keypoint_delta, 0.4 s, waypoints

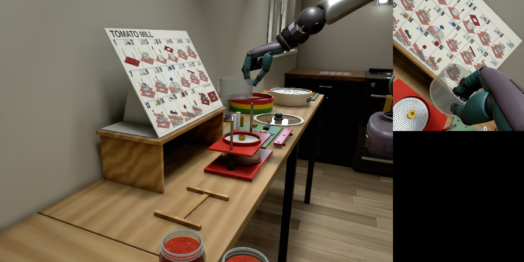R 174 133 982, -21 98 7, -93 -22 30, 0, tips 15 39 124, 24 53 125, 5 53 125, -10 43 56, -22 42 51. Base. Camera 395, 0 29 96, 100 0 0

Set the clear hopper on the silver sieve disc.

R508562455500500503502499507t501519492i496488495m500488494r501499500l501499501 B500501500
